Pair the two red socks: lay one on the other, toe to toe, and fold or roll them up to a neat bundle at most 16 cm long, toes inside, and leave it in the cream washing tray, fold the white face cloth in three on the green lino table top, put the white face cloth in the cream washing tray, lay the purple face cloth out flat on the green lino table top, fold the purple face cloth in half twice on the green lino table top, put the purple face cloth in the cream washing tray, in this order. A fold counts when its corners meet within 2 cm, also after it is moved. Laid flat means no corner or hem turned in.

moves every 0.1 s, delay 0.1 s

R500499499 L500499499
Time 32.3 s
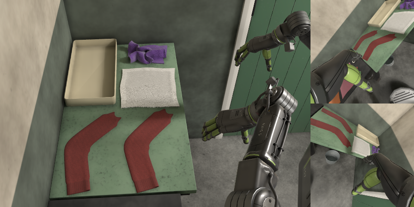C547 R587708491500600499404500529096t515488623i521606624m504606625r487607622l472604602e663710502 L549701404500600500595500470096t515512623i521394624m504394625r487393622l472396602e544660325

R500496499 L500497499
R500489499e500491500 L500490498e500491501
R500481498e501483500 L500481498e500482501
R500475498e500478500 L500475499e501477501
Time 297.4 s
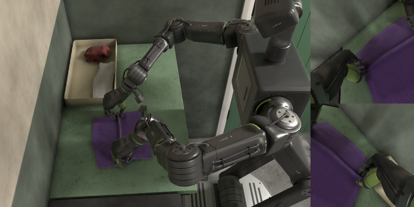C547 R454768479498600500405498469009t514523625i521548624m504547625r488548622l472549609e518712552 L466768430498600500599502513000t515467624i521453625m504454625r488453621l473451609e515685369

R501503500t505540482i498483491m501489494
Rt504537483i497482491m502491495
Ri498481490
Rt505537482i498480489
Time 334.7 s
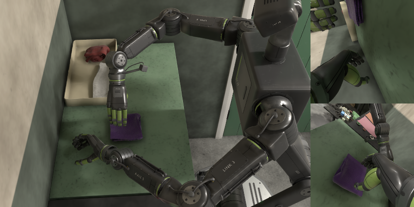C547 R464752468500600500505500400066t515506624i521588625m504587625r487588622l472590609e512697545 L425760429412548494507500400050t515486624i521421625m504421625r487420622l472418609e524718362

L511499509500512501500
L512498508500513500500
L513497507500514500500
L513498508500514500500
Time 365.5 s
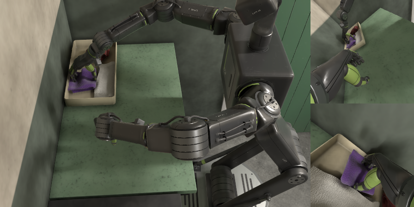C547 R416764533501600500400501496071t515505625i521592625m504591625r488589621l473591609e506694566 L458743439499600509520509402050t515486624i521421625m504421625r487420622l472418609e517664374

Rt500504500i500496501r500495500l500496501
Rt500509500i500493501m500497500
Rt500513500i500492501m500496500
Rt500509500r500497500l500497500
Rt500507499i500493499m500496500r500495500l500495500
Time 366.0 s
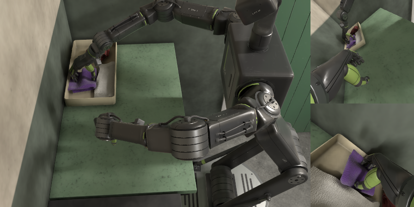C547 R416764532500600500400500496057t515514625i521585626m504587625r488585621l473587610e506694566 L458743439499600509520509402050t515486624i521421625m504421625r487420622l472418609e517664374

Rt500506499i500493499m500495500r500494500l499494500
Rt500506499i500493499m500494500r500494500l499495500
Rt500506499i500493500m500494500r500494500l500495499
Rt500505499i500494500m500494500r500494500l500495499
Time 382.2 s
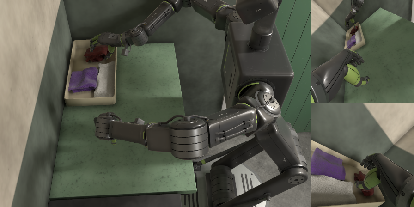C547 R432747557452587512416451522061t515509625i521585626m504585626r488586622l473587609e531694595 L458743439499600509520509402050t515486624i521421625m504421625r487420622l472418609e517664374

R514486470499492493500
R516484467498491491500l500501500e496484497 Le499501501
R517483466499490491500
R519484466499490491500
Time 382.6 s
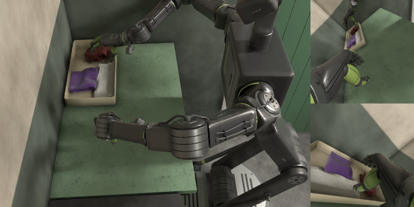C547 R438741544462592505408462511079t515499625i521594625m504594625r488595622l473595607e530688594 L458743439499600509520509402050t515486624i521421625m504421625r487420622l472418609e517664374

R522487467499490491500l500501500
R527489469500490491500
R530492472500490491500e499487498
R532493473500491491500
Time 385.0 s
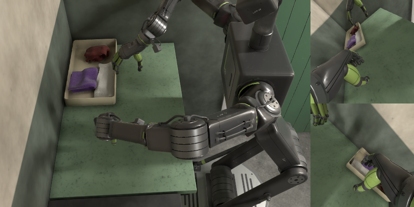C547 R468733514491600498403491478080t515499625i521594625m504594625r488595622l473596607e527678591 L458743439499600509520509402050t515486624i521421625m504421625r487420622l472418609e516664374

hold
hold
hold
hold
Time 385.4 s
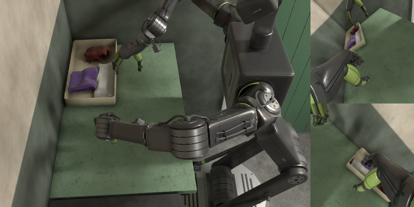C547 R468733514491600498403491478080t515499625i521594625m504594625r488595622l473596607e527678591 L458743439499600509520509402050t515486624i521421625m504421625r487420622l472418609e516664374

done
